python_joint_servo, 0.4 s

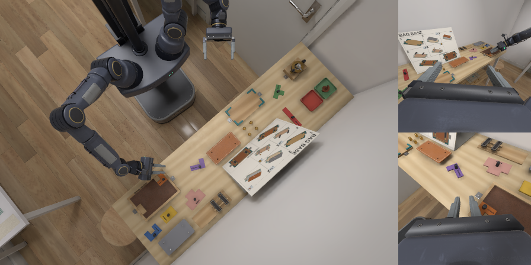R joints 31 40 10 89 41 37 71, 594 -279 85, 51 56 -65, 74 -67 1, 22. L joints 49 -19 -2 139 72 70 46, 339 249 295, 79 -56 -23, -59 -81 -4, 110. Torso joints 532. Base. Camera 639 -86 1256, -8 6 -100, 59 81 1
right.servo_j([0.545, 0.695, 0.174, 1.552, 0.713, 0.642, 1.241])
right.gripper.move(0.022)
left.servo_j([0.848, -0.340, -0.033, 2.420, 1.262, 1.221, 0.796])
left.gripper.move(0.110)
torso.move(0.532)
base.move(0.000, 0.000, 0.000)

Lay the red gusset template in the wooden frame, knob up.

right.servo_j([0.653, 0.537, 0.517, 2.008, 1.090, 0.096, 1.079])
left.servo_j([0.847, -0.339, -0.031, 2.419, 1.263, 1.219, 0.797])
